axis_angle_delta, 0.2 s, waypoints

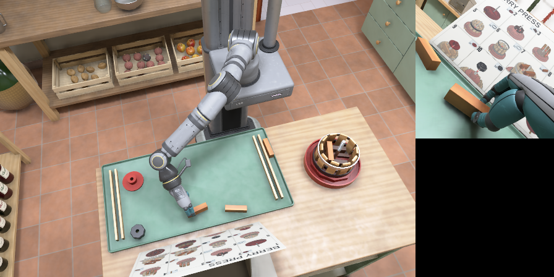R 555 -327 35, 27 18 -95, 95 13 29, 6, tips 13 26 104, 14 51 105, 6 37 58. Base. Camera 942 -305 1128, -51 8 -85, 24 97 -5

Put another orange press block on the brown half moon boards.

position: -0.1 0.0 2.3; rotation: 0.61 0.20 0.77 0.1; gripper: 0.0; thumb: 0.1 1.3 -0.4; index: 0.2 -1.1 -0.4; middle: 0.0 0.0 -0.1
base: 0.0 0.0 0.0
